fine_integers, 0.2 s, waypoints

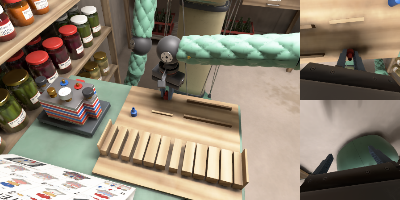R 267 -297 199, -36 34 -87, -87 -46 18, 110. L 587 14 870, 0 0 -100, -19 -98 0, 22. Base. Camera 1115 158 1441, -62 -25 -74, -37 93 -1
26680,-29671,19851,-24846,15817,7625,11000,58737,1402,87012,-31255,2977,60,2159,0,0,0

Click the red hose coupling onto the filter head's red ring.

26689,-29665,19853,-24844,15816,7621,11000,59669,-103,89629,-31258,2979,53,0,0,2,-1
